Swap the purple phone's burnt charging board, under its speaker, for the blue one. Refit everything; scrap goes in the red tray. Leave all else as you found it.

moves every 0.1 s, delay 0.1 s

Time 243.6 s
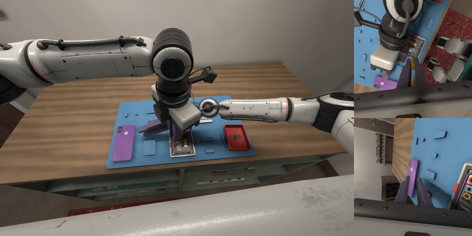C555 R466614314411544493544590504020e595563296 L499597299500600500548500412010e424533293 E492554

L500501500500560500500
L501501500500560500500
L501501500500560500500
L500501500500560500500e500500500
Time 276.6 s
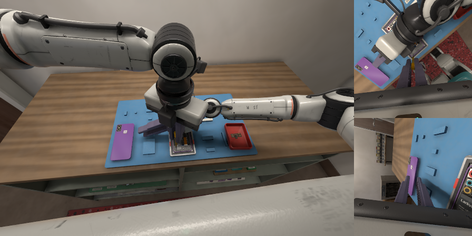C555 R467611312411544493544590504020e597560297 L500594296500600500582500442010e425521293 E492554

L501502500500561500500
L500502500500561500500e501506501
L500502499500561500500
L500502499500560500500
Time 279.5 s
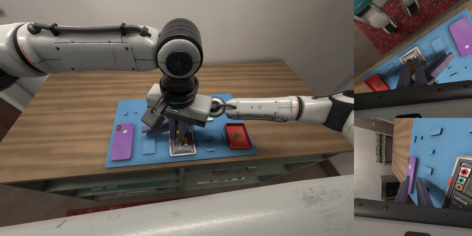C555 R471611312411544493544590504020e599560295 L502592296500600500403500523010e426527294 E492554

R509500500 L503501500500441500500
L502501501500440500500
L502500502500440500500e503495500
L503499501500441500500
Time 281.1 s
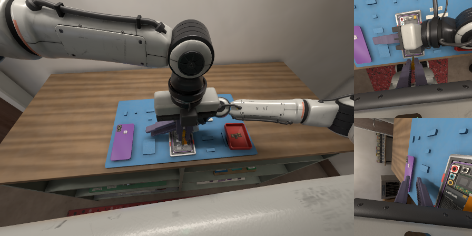C554 R474612312410544493544590504020e602561293 L505593297500600500598500521010e431517293 E492554

L503500500500440500500
L503500499500445499500e504490498
L501500500500466500500
L500500499500488500500
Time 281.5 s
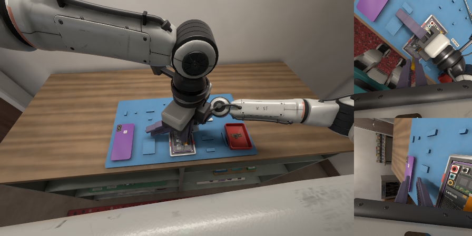C555 R474612312411544493544590504020e602561293 L506593297500600500550500586010e433512292 E492554

hold
hold
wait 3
R500499500
hold
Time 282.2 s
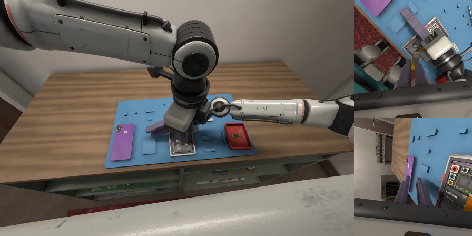C555 R474612312411544493544590504020e602561293 L506593296500600500546500589010e433512292 E492554

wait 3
L500501501
L500503501
L500504500
hold
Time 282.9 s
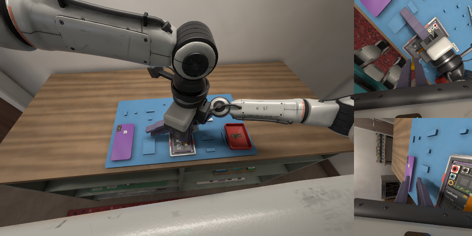C555 R474611312411544493544590504020e603561293 L506594297500600500546500589010e433512292 E492554

hold
hold
L500499500
L500497500
hold
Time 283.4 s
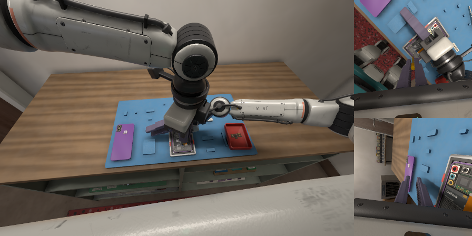C555 R474611312411544493544590504020e603561293 L506594297500600500547500589010e433512292 E492554

L500500499
L500503499
L500504500
hold
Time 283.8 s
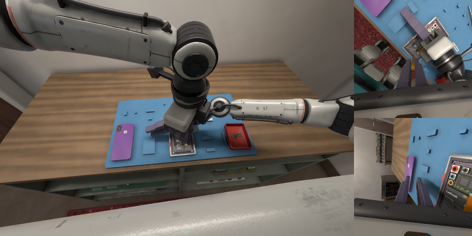C555 R474611312411544493544590504020e603561293 L506594297500600500547500589010e433512292 E492554

hold
hold
L500502500500525500500
L500502501500550500500
L500502501500559500500e498509502
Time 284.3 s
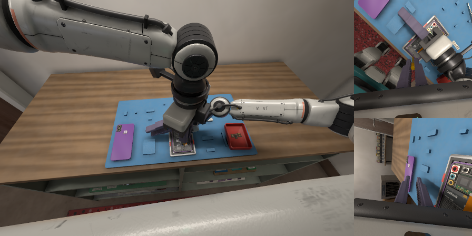C554 R474611312411544493544590504020e603561293 L506594297500600500559500581010e433513292 E492554

L500502501500559500500
L501502501500560500500
L501501501500560500500e499509502
L501502501500560500500
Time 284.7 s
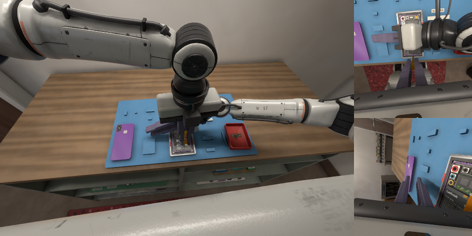C554 R474611312411544493544590504020e603561293 L506594297500600500600500505010e432517293 E492554

L501502501500560500500
L501501501500560500500e500506501
L501501500500560500500
L501502500500560500500
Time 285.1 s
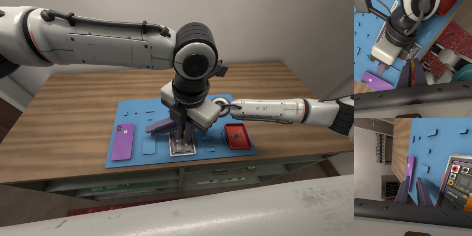C554 R474611312411544493544590504020e603561293 L507594297500600500566500425010e432520294 E492554

L501502500500560500500
L501501500500560500500e501506501
L501501499500560500500
L501502499500560499500
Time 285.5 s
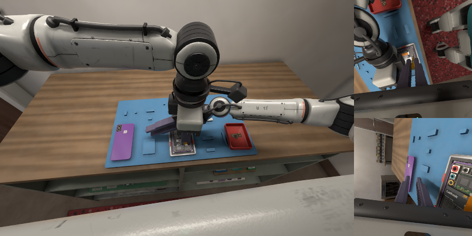C554 R474611312411544493544590504020e603561293 L507594297500600500483500402010e432523294 E492554

L501502499500560499500e498503500
L500501500500559500500
L500501500500559500500
L500502500500560500500
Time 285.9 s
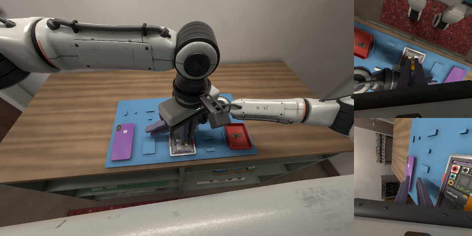C554 R474611312411544493544590504020e603561293 L507593297500600500412500452010e432525294 E492554

L500502500500560500500e498503500
L500501500500560500500
L500501500500560499500
L500502501500560499500
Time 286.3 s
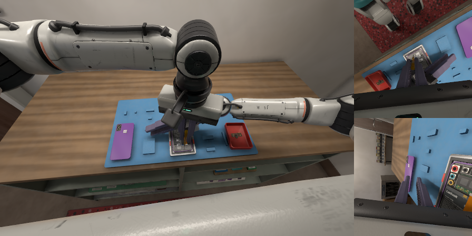C554 R474610312411544493544590504020e603560293 L507593296499600500408499539010e433526295 E492554

L499502500500555500500e497501500
L499501500500534500500
L500502501500513500500
L500502501
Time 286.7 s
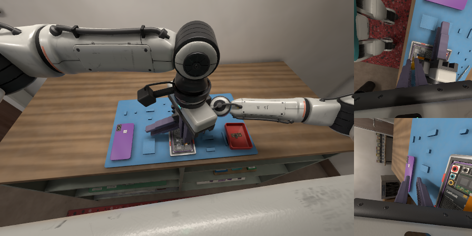C554 R474611312410544493544590504020e603561293 L507593296500600500458500591010e432527295 E492554

hold
hold
L500499500
L500497499501495500500
